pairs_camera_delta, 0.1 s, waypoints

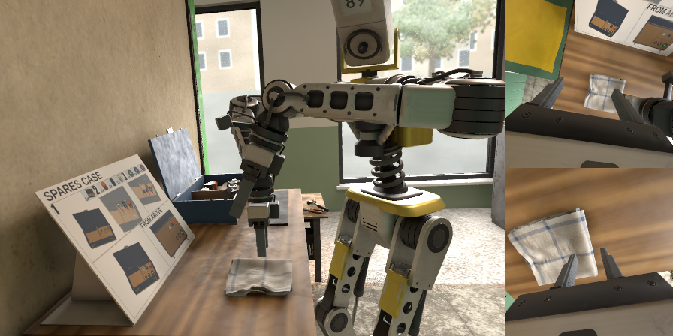R 26 193 855, 6 98 20, 12 -20 97, 43. L -22 65 669, -37 90 23, 11 -20 97, 90. Base. Camera 403, -6 -98 -19

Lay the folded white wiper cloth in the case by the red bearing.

R: position x=+2 y=+20 z=+1 rotation rx=-0.2 ry=-1.0 rz=-0.2 | L: position x=+0 y=+0 z=+0 rotation rx=+0.3 ry=+0.0 rz=-0.6 | base forward=+0 left=+0 turn_left=+0.0
